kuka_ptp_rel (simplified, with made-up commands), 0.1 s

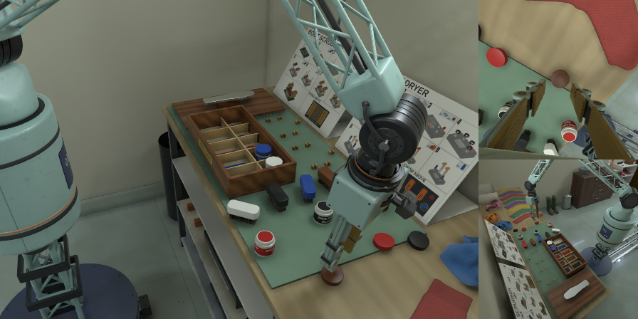R joints 45 56 86 11 45 14, 653 -569 892, 0 18 -98, -93 -37 -7, 56. Torso joints 222. Base. Camera 229 -1028 1525, 32 76 -56, 92 -39 0

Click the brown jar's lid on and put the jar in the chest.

; hold
